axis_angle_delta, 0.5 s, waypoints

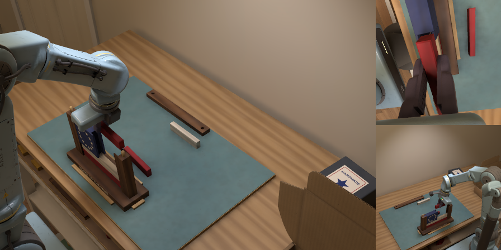R 394 142 204, 1 33 -95, 100 0 1, 12. Camera -36 -721 1026, 46 58 -67, 75 -66 -6

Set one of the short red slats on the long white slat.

position: -0.7 0.0 -2.0; rotation: 0.58 0.71 0.40 0.1; gripper: 0.0
